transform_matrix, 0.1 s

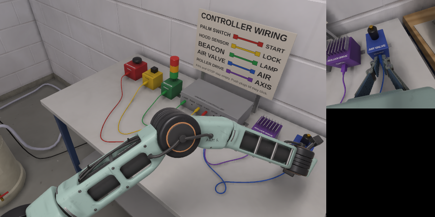R 787 -320 57, 71 1 -70, 1 -100 -1, 12. Base. Camera 69 -319 755, 57 50 -65, 67 -75 0
matrix: 0.704 0.011 0.710 0.787 0.004 -1.000 0.012 -0.320 0.710 -0.006 -0.704 0.057; gripper: 0.012
base: 0.000 0.000 0.000

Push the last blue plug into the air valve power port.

matrix: 0.703 0.012 0.711 0.785 0.005 -1.000 0.012 -0.320 0.711 -0.005 -0.703 0.059; gripper: 0.000
